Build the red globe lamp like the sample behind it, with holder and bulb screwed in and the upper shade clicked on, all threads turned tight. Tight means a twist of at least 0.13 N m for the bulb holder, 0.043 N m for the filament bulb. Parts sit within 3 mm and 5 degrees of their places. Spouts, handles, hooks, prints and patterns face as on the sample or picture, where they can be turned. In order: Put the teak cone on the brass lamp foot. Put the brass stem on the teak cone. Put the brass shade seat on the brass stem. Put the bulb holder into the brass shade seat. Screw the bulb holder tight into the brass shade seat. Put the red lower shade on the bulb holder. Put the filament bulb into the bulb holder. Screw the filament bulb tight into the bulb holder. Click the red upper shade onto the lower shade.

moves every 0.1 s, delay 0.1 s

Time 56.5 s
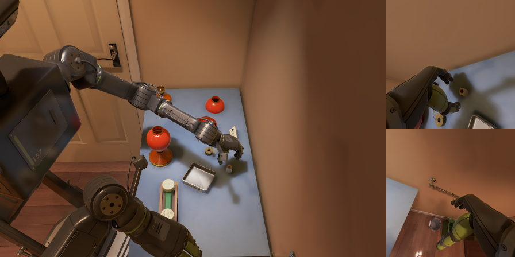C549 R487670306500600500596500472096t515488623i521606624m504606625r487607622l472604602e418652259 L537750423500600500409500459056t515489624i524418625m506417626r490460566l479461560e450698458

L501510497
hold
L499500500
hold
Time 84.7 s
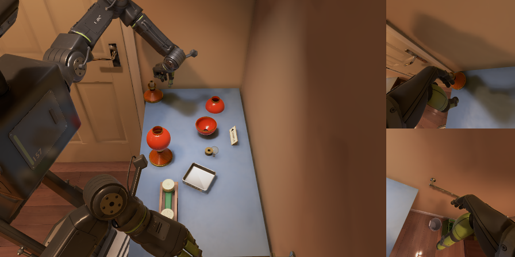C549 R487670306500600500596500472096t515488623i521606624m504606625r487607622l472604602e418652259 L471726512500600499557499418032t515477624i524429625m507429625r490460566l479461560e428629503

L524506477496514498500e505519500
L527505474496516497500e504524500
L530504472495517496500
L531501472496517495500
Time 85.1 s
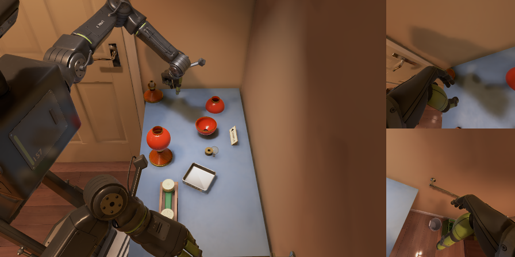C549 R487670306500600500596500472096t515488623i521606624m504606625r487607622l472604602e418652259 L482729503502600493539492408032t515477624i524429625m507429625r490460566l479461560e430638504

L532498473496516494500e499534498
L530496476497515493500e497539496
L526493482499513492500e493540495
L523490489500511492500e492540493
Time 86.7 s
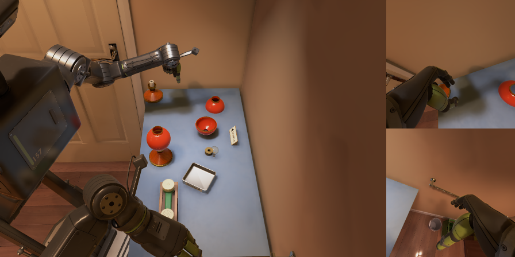C549 R487670306500600500596500472096t515488623i521606624m504606625r487607622l472604602e419652259 L479724520514599498527495404032t515477624i524429625m507429625r490460566l479461560e405697485

L455505517501489507500e485510487
L460504513501491506500e487508490
L468502509500493505500e490506492
L478501505500495504500e494504495
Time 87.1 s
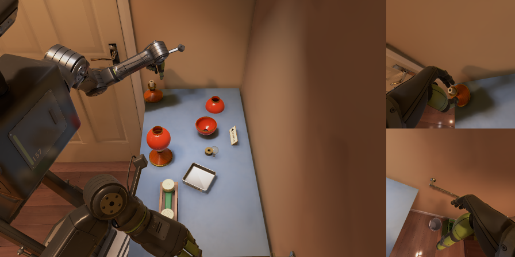C549 R487670306500600500596500472096t515488623i521606624m504606625r487607622l472604602e419652259 L458727528504600500542498409032t515477624i524429625m507429625r490460566l479461560e398702479

L488500502e497502497
L495500500
hold
hold
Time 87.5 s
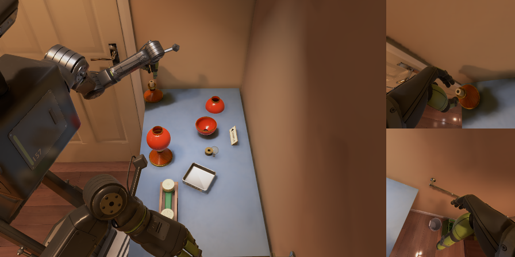C549 R487670306500600500596500472096t515488623i521606624m504606625r487607622l472604602e419652259 L452728530500600500546500411032t515477624i524429625m507429625r490460566l479461560e396703477

L500499500500499500500
L499502501500498500500
L497505501500497500500
L495510502500497500500
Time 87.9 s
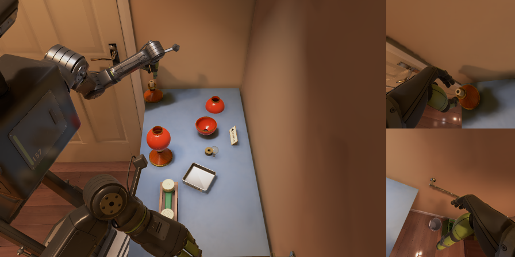C549 R487670306500600500596500472096t515488623i521606624m504606625r487607622l472604602e419652259 L452728530500600500548500412032t515477624i524429625m507429625r490460566l479461560e396703477

L495515503500496500500
L494515503500495500500
L495512503501496500500
L496507502501497500500
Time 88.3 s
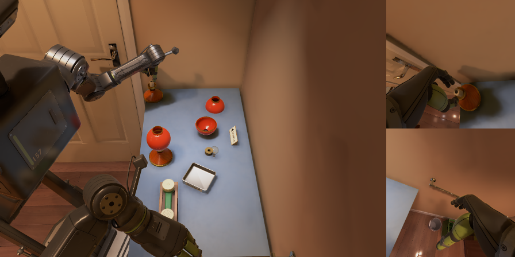C549 R487670306500600500596500472096t515488623i521606624m504606625r487607622l472604602e419652259 L450734531500600499553500415032t515477624i524429625m507429625r490460566l479461560e397704475

L497505501500497499500
hold
hold
hold
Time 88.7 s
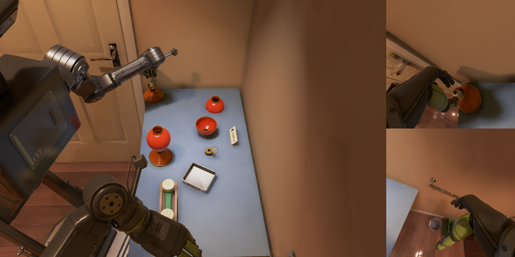C549 R487670306500600500596500472096t515488623i521606624m504606625r487607622l472604602e419652259 L449737532500600500556500417032t515477624i524429625m507429625r490460566l479461560e397705474

L499500499
L499502499
L499503500
L499503500
L499504499
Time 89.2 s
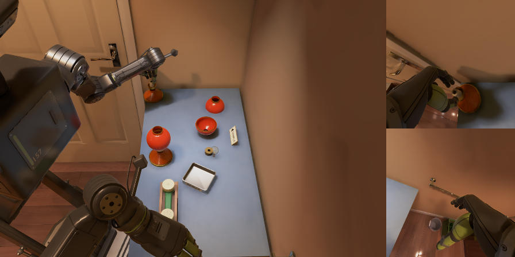C549 R487670306500600500596500472096t515488623i521606624m504606625r487607622l472604602e419652259 L449738532500600500556500417032t515477624i524429625m507429625r490460566l479461560e397705474

L499504499
L500503499
L500503499
L499503500
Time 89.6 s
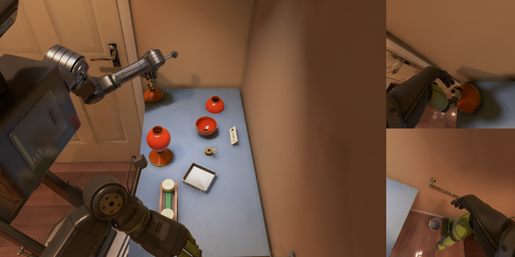C549 R487670306500600500596500472096t515488623i521606624m504606625r487607622l472604602e419652259 L449741532500600500556500417032t515477624i524429625m507429625r490460566l479461560e397706473

L499503500
L499504499
L499504499
L499502499
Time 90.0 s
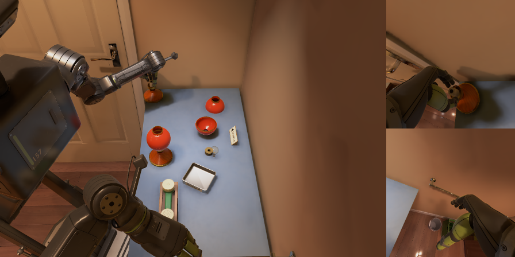C549 R487670306500600500596500472096t515488623i521606624m504606625r487607622l472604602e419652259 L449743532500600500556500417032t515477624i524429625m507429625r490460566l479461560e397706473

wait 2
L499499500
hold
Lt500489500i500511500m500511500
hold
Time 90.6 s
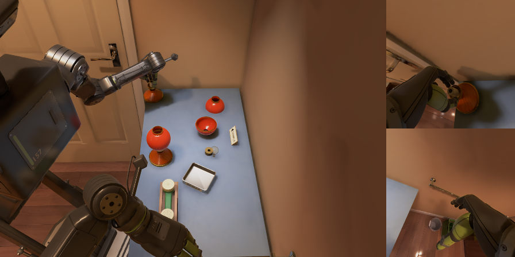C549 R487670306500600500596500472096t515488623i521606624m504606625r487607622l472604602e419652259 L449744532500600500556500417032t515477624i524429625m507429625r490460566l479461560e397707472

Lt500489500i500512500m500512500
Lt501499499i500499499m500499499
Lt501493497i499499499m499500498r500499498l500500498
Lt502485495i499503498m499503497r500500497l501500497
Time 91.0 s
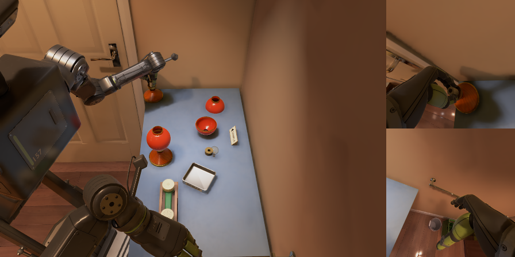C549 R487670306500600500596500472096t515488623i521606624m504606625r487607622l472604602e419652259 L449744532500600500556500417015t515470625i524440626m507439626r490460566l479461560e397707472

Lt502482494i499506498m499506497
Lt502482494i499507498m500507498r500500497l501499497
Li499507498r500500497
Ll501500498
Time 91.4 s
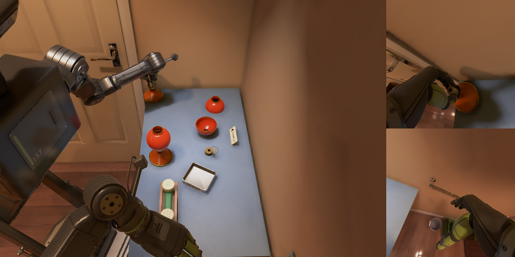C549 R487670306500600500596500472096t515488623i521606624m504606625r487607622l472604602e419652259 L449744532500600500556500417013t515468623i523439624m506439624r490460563l479461557e397707472

Lr500500497l500500498
Ll500500498
Lr500499497l500500498
hold
Lr500499498l500499498
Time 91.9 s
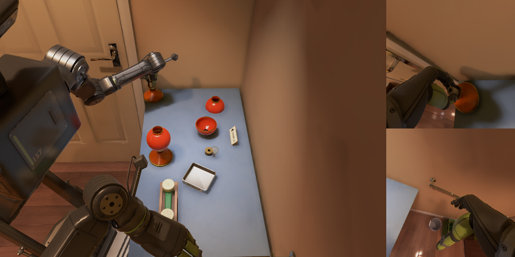C549 R487670306500600500596500472096t515488623i521606624m504606625r487607622l472604602e419652259 L449744532500600500556500417013t515468624i523440624m506439624r490460558l479460553e397707472

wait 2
L500498499t502480493i499507498m500507497r499499499l500499499
L502498498
L505498497t502483495r500498499
L508498495t502483494i499509497m499509496e505498503
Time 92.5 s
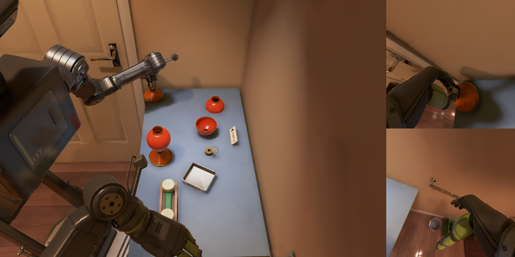C549 R487670306500600500596500472096t515488623i521606624m504606625r487607622l472604602e419652259 L449744532500600500556500417013t515467623i524439625m506439624r490458556l478459551e397707472

L510498494t502481493i498510496m499511495
L510498493
L510498493
L510498493
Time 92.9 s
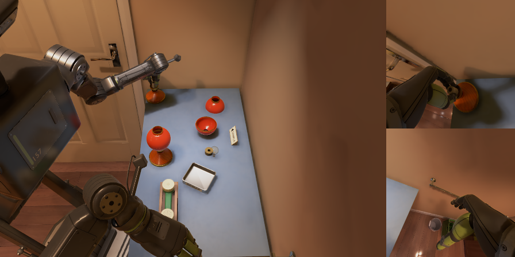C549 R487670306500600500596500472096t515488623i521606624m504606625r487607622l472604602e419652259 L453744530500600500556500417012t515466623i523439625m506439624r490457556l478459551e399706473

L509498493
L509498493
L509498494
L510498494
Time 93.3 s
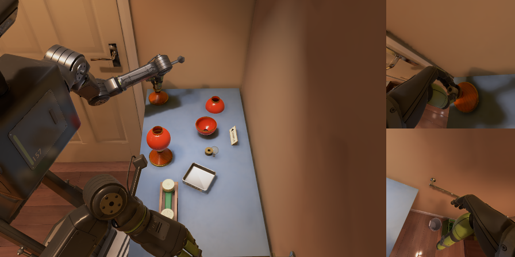C549 R487670306500600500596500472096t515488623i521606624m504606625r487607622l472604602e418652259 L457744527500600500556500417012t515466623i523439625m506439624r490457556l478459551e402707472

L509498493t501485495i499509498m500509497r499500500
L509498493t502482494i499510497m500510496
L507499494
L506499495
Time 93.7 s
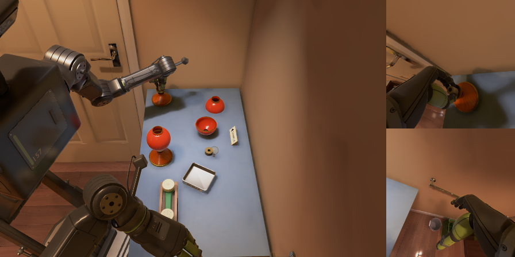C549 R487670306500600500596500472096t515488623i521606624m504606625r487607622l472604602e418652259 L460743525500600500556500417013t515466623i524439625m506438624r490457556l478459551e406707472

L505499496
hold
L501499499
hold
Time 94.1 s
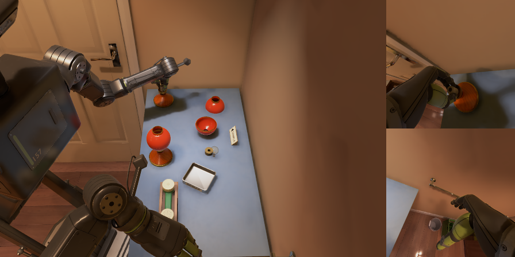C549 R487670306500600500596500472096t515488623i521606624m504606625r487607622l472604602e419652259 L463743524500600500556500417012t515466624i524439625m506438624r490457556l478459551e407707471

hold
L499499500500510500500
L498500500500522500500
L497500500500536500500e459492509
L497501500499547501500
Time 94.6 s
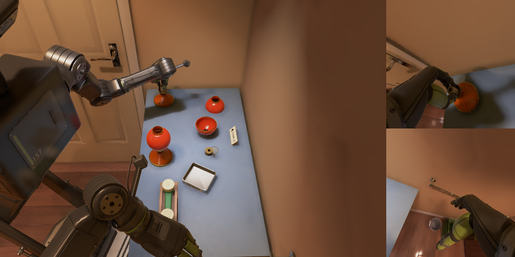C549 R487670306500600500596500472096t515488623i521606624m504606625r487607622l472604602e419652259 L463744524500600500543500410012t515467624i524439625m506439624r490457556l478459551e403707472

L498501499499553501500
L498502499499554500500e448471517
L498502499499555500500
L497503499499554500500
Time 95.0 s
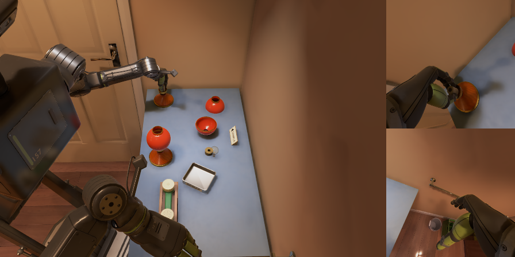C549 R487670306500600500596500472096t515488623i521606624m504606625r487607622l472604602e419652259 L462744524499600500470500405012t516467624i524439625m506439624r490457556l478459551e381698478

L497503499499547500500e477460523
L497503499499538500500e489476514
L498502499499522500500e496492504
hold
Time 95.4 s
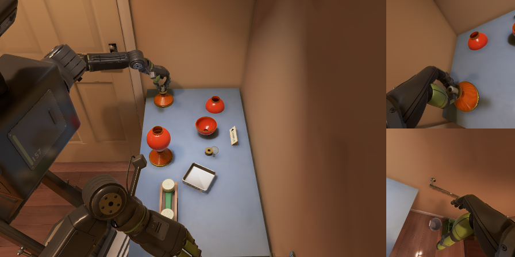C549 R487670306500600500596500472096t515488623i521606624m504606625r487607622l472604602e419652259 L462743525500600501416501446012t516466624i524439625m506439624r490457556l478459551e370683487

L498503499500502501500
L498503499500500501500
L498502499t500486496i498507498m500507498
L498499499t500495499i499502499m500502499e500505496
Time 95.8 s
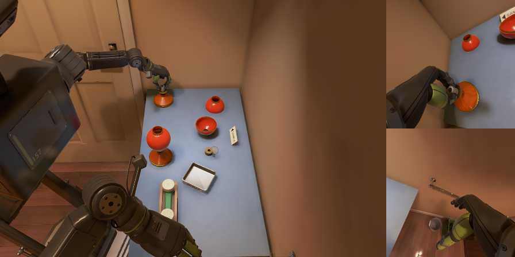C549 R487670306500600500596500472096t515488623i521606624m504606625r487607622l472604602e419652259 L462743525501600501412501453012t516467624i524439625m506439624r490457556l478459551e370682487

L498496499499497501500t500501500i500499500m500499500e501510493
L499496500500489500500t500503500i501497500m500497500e504520486
L500497500500480500500t500505500i500496500m500496500
L500498499500466500500i500497500
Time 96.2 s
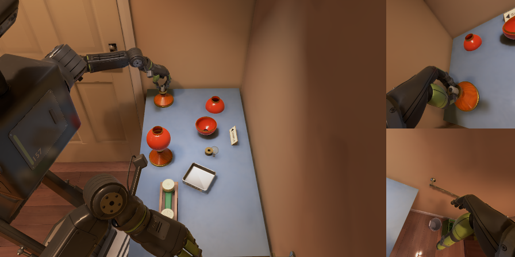C549 R487670306500600500596500472096t515488623i521606624m504606625r487607622l472604602e419652259 L462743525500600500416500446016t515468624i524437625m506437625r490457556l478459551e371687484

L500499500501453500500t500503500m500498500r500501501l500501501
L501499500501447500500t500502500i500499500m500499500r500501502
L501499500501445500500t500502500i500499500m500499500r500502506l500501504
L501499500501445500500r500501504
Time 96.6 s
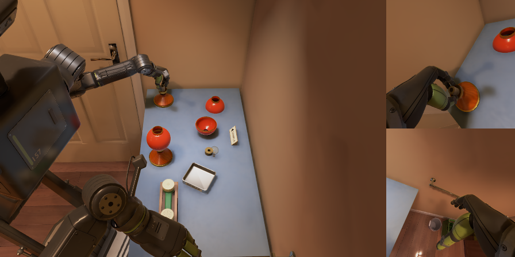C549 R487670306500600500596500472096t515488623i521606624m504606625r487607622l472604602e419652259 L462743524500600499463499407023t515472624i524434625m506434625r490458557l478459551e381702473

L500499500501447500500i500499500r501503505l501501506e556516488
L500499500501452500500r501502503
L499498500501461500500t500501500r500501503l500500503
L499498500501477501500m500499500l500500502
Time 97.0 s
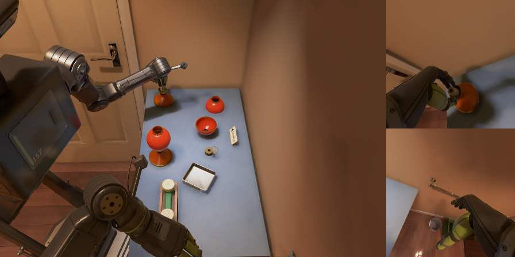C549 R487670306500600500596500472096t515488623i521606624m504606625r487607622l472604602e419652259 L463743524501600500538500408026t515474624i524433625m506433625r490461563l478461557e404710467

Lr500500502
L499499499500499500500r500499502
L499499499
L499499499500501500500t500495500i500505500m500505500
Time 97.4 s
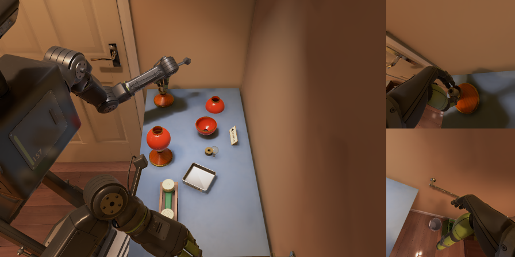C549 R487670306500600500596500472096t515488623i521606624m504606625r487607622l472604602e419652259 L463743524500600501556501417027t515474624i524433625m506432625r490461565l478461559e411710466

L499499499500507500500t500497500i500502500m500501500
L499499499499515500500t501490498i499504499m500504499r500500499l501500499
L498499500499528500500t500496500i500504500m500504500r500500501l501500501
L498499500500540500500t500500501m500504501
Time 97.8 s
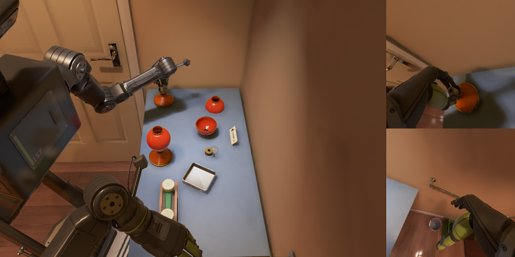C549 R488670306500600500596500472096t515488623i521606624m504606625r487607622l472604602e419652259 L463743524500600500547500412020t515470624i524436625m506434625r490460566l478461559e407711466

L498498500500546501500t499504501m500503501r500500501
L498499499499547501500i500504500m500504500
L499500499499547500500t500493498i499502499m500502499r500500499l500500499
L499502499499547499500t501482495i498507498m500506497r500500497l500500497
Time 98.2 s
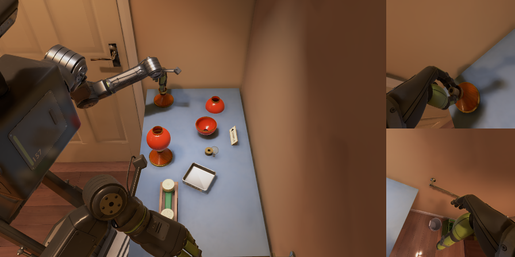C549 R487670306500600500596500472096t515488623i521606624m504606625r487607622l472604602e419652259 L462743524499600500485500401018t515472625i524439625m506439625r490460567l479461560e389707470

L499501498499546500500t502474491i498511496m500509495
L499500499500545500500t503476491i498512496m500510495r500500497
L499501499499540499500i498514495m499511495r500500497l501500498
L499501499499526499500r500500497l501499498
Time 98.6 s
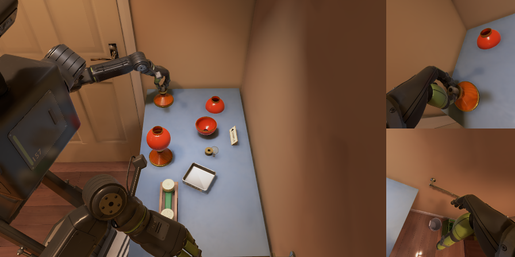C549 R487670306500600500596500472096t515488623i521606624m504606625r487607622l472604602e419652259 L462743525499600501426500433012t515467624i524439625m506440624r490460564l479461557e374694479

L499501499500510500500r500500497l501499498
Lr500500497l500500498
hold
Lt502481493i498511496m500509496r500500498l500500498
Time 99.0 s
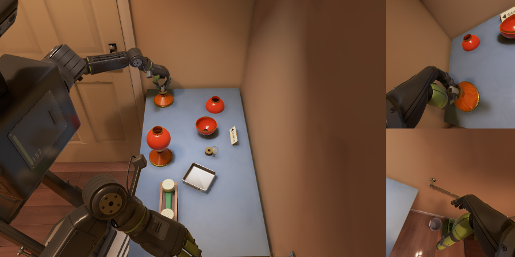C549 R487670306500600500596500472096t515488623i521606624m504606625r487607622l472604602e419652259 L462743525500600501412500452012t515467624i524439625m505440624r490460560l479460554e371688484

L500499499499499500500t501492498i499505499m500504499r500499500l500499500
L500497499499497500500t500501500i500499500m500499500r500500501l500500501
L500497499500491500500t500503500i500497500m500497500
L499498499500483500500t500504500i500495500m500495500
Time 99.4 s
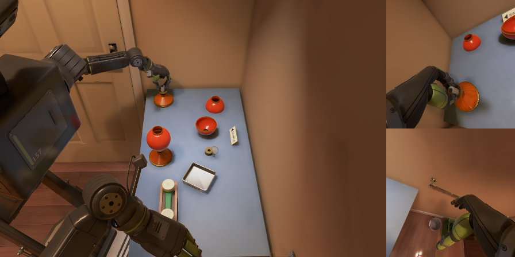C549 R487670306500600500596500472096t515488623i521606624m504606625r487607622l472604602e419652259 L462743525500600500414500449015t514469624i524438626m505439625r491460560l479460554e371688483

L500498499501469500500t501505500i500494500m500494500r500500502l500500502
L500498500501455500500m501495500r500499504l500500503
L501498500501448499500
L500499500501446499500i499500500r499499503
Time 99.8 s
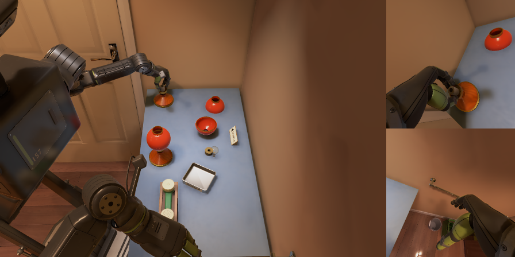C549 R487670306500600500596500472096t515488623i521606624m504606625r487607622l472604602e419652259 L462743524500600500450500413026t515473624i524432625m506433625r491460563l478460557e377699475

L500499500501445500500m500500501r499500502l500500502
L500499500501446500500e557515487
L500498500501451500500r500500501
L500498500501458501500r500500501l501501501
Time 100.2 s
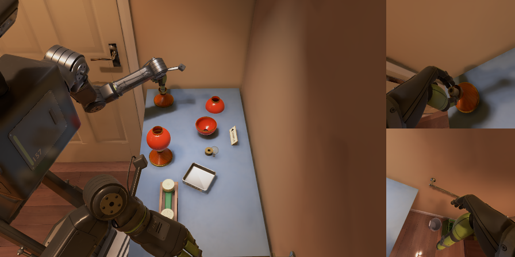C549 R487670306500600500596500472096t515488623i521606624m504606625r487607622l472604602e419652259 L463743524501600500528500404026t515474624i523433625m506432626r490460565l478460559e398710466

L499499499500474501500
L499498499500490500500
L498498500
L499498500500500500500
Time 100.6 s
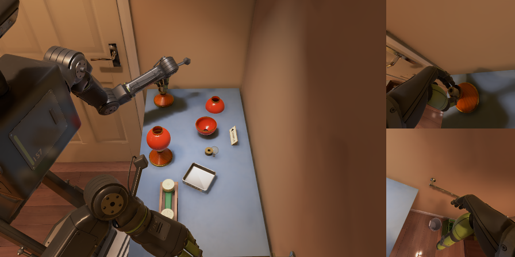C549 R488670306500600500596500472096t515488623i521606624m504606625r487607622l472604602e419652259 L463743524500600500556500417026t515474624i523433625m506432626r490460566l479461560e412711464

Lt500498501i500504500m500504500
L500499500500506500500t500489501i500510500m500506500
L499499500500513500500t500490500i500506500
L498499500500526501500t500494500i500506500m500506500
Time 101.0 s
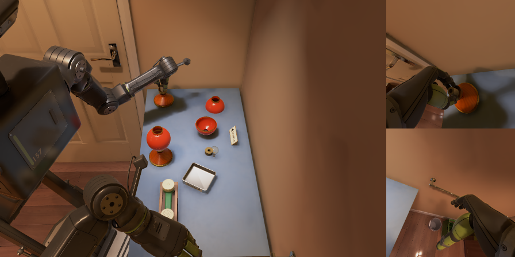C549 R488670306500600500596500472096t515488623i521606624m504606625r487607622l472604602e419652259 L463743524500600500551500414017t515470625i524438626m506437626r490460566l479461560e411711464

L498499500500539501500i500502500m500503500
L498500499499545500500t500487496i499506498m500504498r500500499l500500499
L498502499499547500500t501477492i498509497m500507496r500500497l500500497
L498502499499547500500t502473489i498512495m500510494l501500497
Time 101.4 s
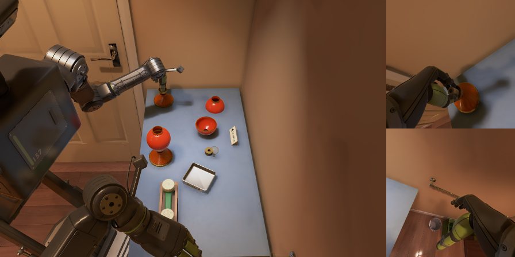C549 R487670306500600500596500472096t515488623i521606624m504606625r487607622l472604602e419652259 L463743524500600500497500400013t516468625i524440626m506439626r490460566l479461559e396710466

L498502500499547500500t501473489i498512495r500500497
L498502500500547500500i498513495m500511495r500500497l501499497
L498502500500545500500
L498503501499541500500r500500497
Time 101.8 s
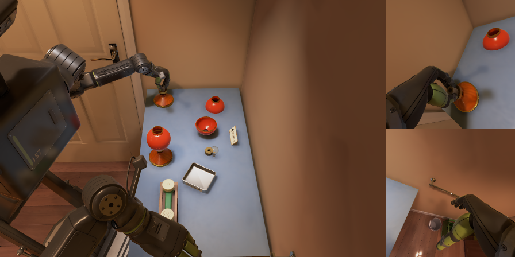C549 R487670306500600500596500472096t515488623i521606624m504606625r487607622l472604602e419652259 L463743524500600501434500425011t516466625i524441625m506439625r490460562l479460555e378700474

L498502501499530500500r500499497l500500498
hold
L499502501500503500500m499512495r500499497l500500498
hold
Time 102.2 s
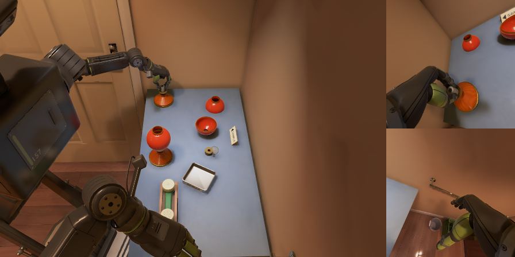C549 R487670306500600500596500472096t515488623i521606624m504606625r487607622l472604602e419652259 L462743524500600500412500452011t516466625i524441625m506439625r490459559l479460553e372689483

Lt502475490m499511495
L499501501t501488496i499506498m500505498
L499499501500498500500t500501500i500499500m501500500r500500501l500500501
L499498501500492500500t500503500i500498500m501497500
L499498500500485500500t500504500i500496500m500495500
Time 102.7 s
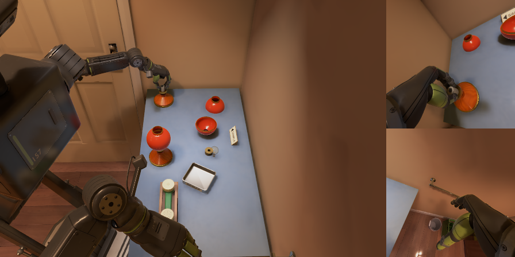C549 R487670306500600500596500472096t515488623i521606624m504606625r487607622l472604602e419652259 L462743524500600500413500450014t516468625i525439625m506438625r490459558l479460552e371689482

L499499499500472500500t499507500i500493500m500492500r500500502l500500502
L500499499501458500500i499492500m500496501r500500504l501502503
L500498499501449500500t499503500i499495500l501502503
L501498500501446499500i499499500m500501500r500500504l501501503
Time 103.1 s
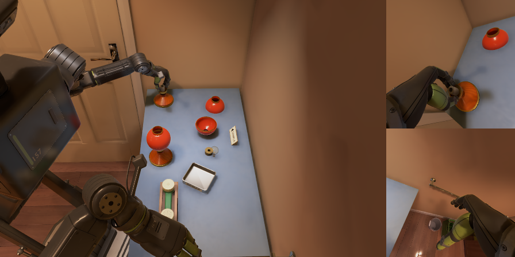C549 R487670306500600500596500472096t515488623i521606624m504606625r487607622l472604602e419652259 L462743524500600500447500415028t515475625i524432625m506431625r490459561l479461555e376699475

L501498500501446500500
L500499500501445500500l500500502e558517485
L500499500501449500500r500500502
L500498500501456500500l500500501
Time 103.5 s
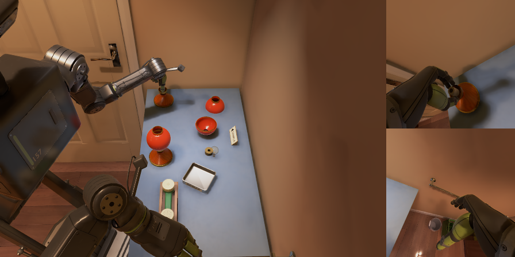C549 R487670306500600500596500472096t515488623i521606624m504606625r487607622l472604602e419652259 L462743524500600500524500403027t515474625i524432625m506433625r490459564l479462558e398711465

L500498499500470500500l500499501
L499499499500487501500r500500501
hold
Ll500500501
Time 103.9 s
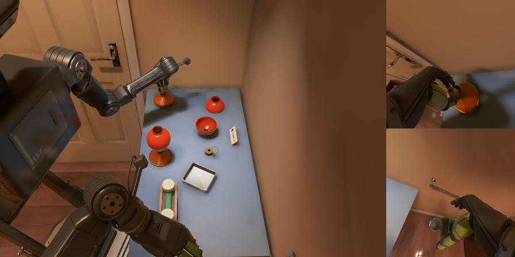C549 R488670306500600500596500472096t515488623i521606624m504606625r487607622l472604602e419652259 L463743524500600500557500418027t515474625i524432625m506433625r490459565l479461559e413712463

Lt500498500i500501500m500501500
L500498500500505500500t500494500i500511500m500510500
L500498500500511500500t500494500
L499499499499523500500t500494500i500506500m500505500
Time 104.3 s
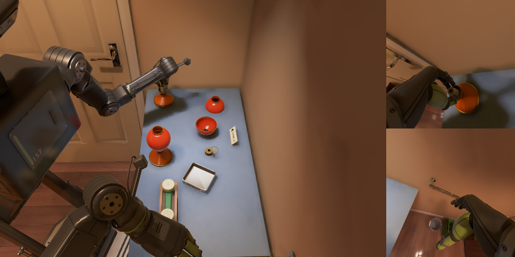C549 R488670306500600500596500472096t515488623i521606624m504606625r487607622l472604602e419652259 L463743524499600500552501415019t515471625i524437626m506437626r490459566l479461560e412712463

L498499499499537500500t500498499
L498500498499545500500t501488496i499505498m500505497r500500499l500500499
L498501499500546500500t501479492i498510496m500510495r500500497l501500497
L498502499500546500500t502475490i498513495m499512494
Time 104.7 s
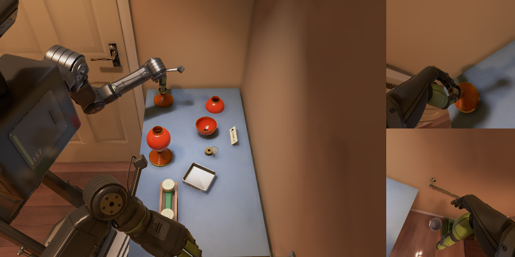C549 R487670306500600500596500472096t515488623i521606624m504606625r487607622l472604602e419652259 L463743524499600500500500400014t516468624i524440626m506439625r490459565l478461559e397711465

L498503499499547500500t501476491r500500497
L498503499499547500500i497513495m499512495r500500497l501500497
L498503500499545500500
L498503500499542501500r499500497
